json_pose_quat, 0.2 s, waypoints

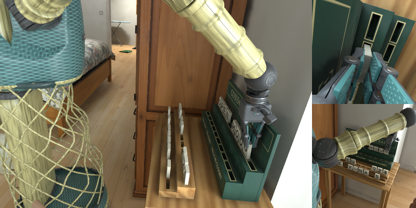R 819 -524 196, 13 6 -99, -97 19 -12, 12. Base. Camera 406 -1099 581, 13 91 -40, 99 -12 6
{"arm": {"position": [0.819, -0.524, 0.196], "rotation": [0.069, -0.636, 0.768, -0.018], "gripper": 0.012}, "base": [0.000, 0.000, 0.000]}

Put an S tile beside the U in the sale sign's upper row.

{"arm": {"position": [0.819, -0.526, 0.193], "rotation": [0.070, -0.636, 0.768, -0.018], "gripper": 0.008}}
